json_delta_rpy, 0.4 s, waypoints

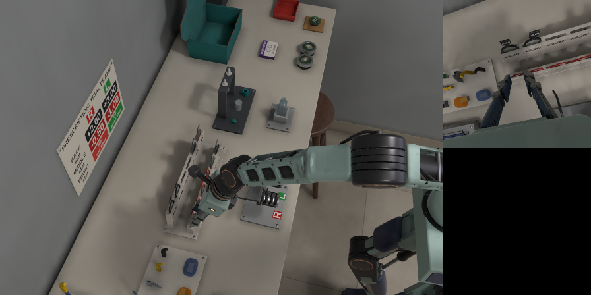R 666 44 82, 40 -4 -91, -9 -100 0, 33. Camera 489 653 1247, 10 -59 -80, -98 -18 0

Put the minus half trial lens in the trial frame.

{"arm": {"position": {"x": 0.1, "y": -0.2, "z": -1.5}, "rotation": {"roll": 0.1, "pitch": 0.0, "yaw": 0.0}, "grip": 0.10}}
